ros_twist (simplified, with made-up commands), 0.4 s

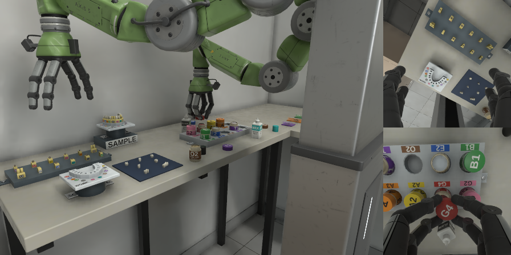R 433 -155 87, 0 1 -100, 0 100 1, 12, tips 19 -14 146, 18 14 145, -18 14 145, -18 -15 145. L 402 352 207, 0 0 -100, 52 -85 0, 126, tips 18 74 147, 18 -74 147, -18 -74 147, -18 74 147. Base. Camera -251 579 304, 68 -69 -26, -71 -71 1

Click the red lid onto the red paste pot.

right_twist: {linear: {x: -0.004, y: -0.016, z: -0.019}, angular: {x: 0.00, y: 0.00, z: 0.00}}
right_gripper: {position: 0.000}
right_thumb: {thumb_x: 0.000, thumb_y: 0.000, thumb_z: 0.000}
right_index: {index_x: 0.000, index_y: 0.000, index_z: 0.000}
right_middle: {middle_x: 0.000, middle_y: 0.000, middle_z: 0.000}
right_ring: {ring_x: 0.000, ring_y: 0.000, ring_z: 0.000}
left_twist: {linear: {x: 0.000, y: -0.001, z: 0.000}, angular: {x: 0.00, y: 0.00, z: 0.00}}
left_gripper: {position: 0.126}
left_thumb: {thumb_x: 0.000, thumb_y: 0.000, thumb_z: 0.000}
left_index: {index_x: 0.000, index_y: 0.000, index_z: 0.000}
left_middle: {middle_x: 0.000, middle_y: 0.000, middle_z: 0.000}
left_ring: {ring_x: 0.000, ring_y: 0.000, ring_z: 0.000}
cmd_vel: {linear: {x: 0.000, y: 0.000}, angular: {z: 0.000}}
